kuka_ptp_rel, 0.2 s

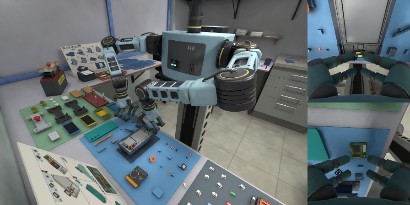R joints 87 64 -116 127 -103 57 61, 347 -181 16, -1 21 -98, -100 -5 0, 32, tips 19 -24 109, 19 24 109, -19 24 109, -19 -24 109. L joints 86 17 -106 104 -90 75 -2, 344 -3 47, -14 0 -99, 2 -100 0, 17, tips 19 17 109, 19 -17 110, -19 -12 108, -19 12 108. Torso joints 710. Base. Camera 725 354 506, -64 -57 -52, -67 74 0

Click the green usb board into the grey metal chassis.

R: GRIP(32.3)
L: PTP_REL {A1 0.55, A2 0.08, A3 0.28, A4 0.54, A5 0.15, A6 0.40, A7 0.46}
L: GRIP(15.6)
L: SET_thumb({thumb_x 0.0, thumb_y -2.2, thumb_z -0.3})
L: SET_index({index_x 0.0, index_y 2.9, index_z -0.5})
